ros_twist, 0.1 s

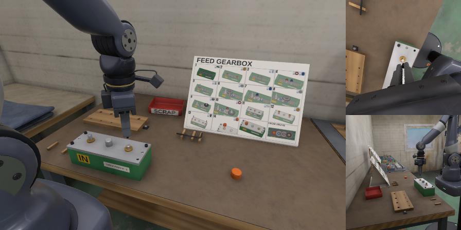R 318 -53 134, 1 1 -100, -81 -58 -1, 8. Base. Camera -19 -273 394, 85 24 -48, 28 -96 2

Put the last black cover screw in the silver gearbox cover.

twist: {linear: {x: -0.071, y: -0.113, z: -0.055}, angular: {x: 0.00, y: -0.01, z: 0.91}}
gripper: {position: 0.000}
cmd_vel: {linear: {x: 0.000, y: 0.000}, angular: {z: 0.00}}
